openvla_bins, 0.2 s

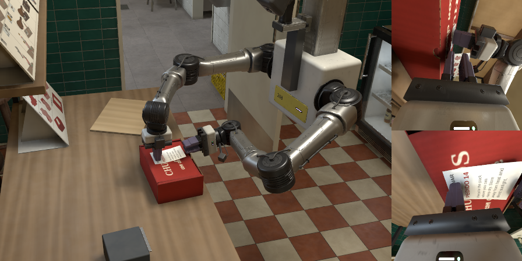R -137 88 1652, -4 86 51, 94 -14 30, 0. L -30 58 1677, -94 28 -21, -12 -82 -55, 14. Base. Camera 1022, 2 -86 -51

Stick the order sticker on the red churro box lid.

144 119 129 128 128 128 1 152 126 117 131 133 121 146 128 128 128
